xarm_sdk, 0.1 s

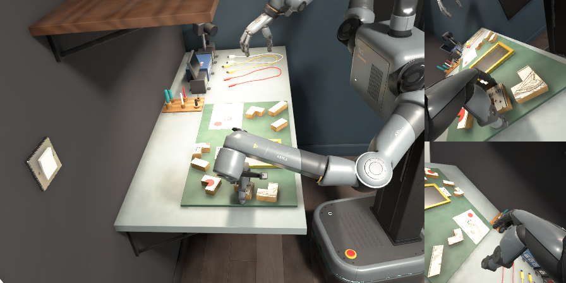R 431 -301 252, -1 0 -100, 100 0 -1, 73, tips 17 2 124, 28 91 125, 6 92 125, -17 92 121. L 602 215 30, -1 -1 -100, 25 97 -1, 49, tips 17 -2 124, 28 -90 125, 6 -44 75, -13 -40 67. Camera 701 1010 827, -2 -80 -60, -99 12 -12
right.set_servo_cartesian([431.1, -301.2, 252.1, -179.5, -0.3, 90.0])
right.set_gripper_position(645)
right.move_thumb(16.9, 2.0, 123.9)
right.move_index(27.6, 91.1, 124.9)
right.move_middle(5.6, 91.6, 124.6)
right.move_ring(-16.6, 91.6, 121.1)
left.set_servo_cartesian([602.4, 214.7, 30.2, -179.4, -0.2, 165.2])
left.set_gripper_position(433)
left.move_thumb(17.1, -1.7, 123.8)
left.move_index(27.5, -90.3, 125.1)
left.move_middle(5.6, -43.8, 74.6)
left.move_ring(-13.1, -40.3, 67.3)

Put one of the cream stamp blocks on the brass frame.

right.set_gripper_position(646)
right.move_thumb(17.1, 2.2, 124.1)
right.move_index(27.5, 91.3, 124.9)
right.move_middle(5.6, 92.3, 124.6)
right.move_ring(-17.0, 91.2, 121.1)
left.set_servo_cartesian([602.5, 214.7, 26.9, -179.4, -0.2, 165.2])
left.set_gripper_position(434)
left.move_thumb(17.1, -1.5, 123.8)
left.move_index(27.6, -90.5, 125.1)
left.move_middle(5.6, -43.8, 74.5)
left.move_ring(-13.1, -40.4, 67.3)
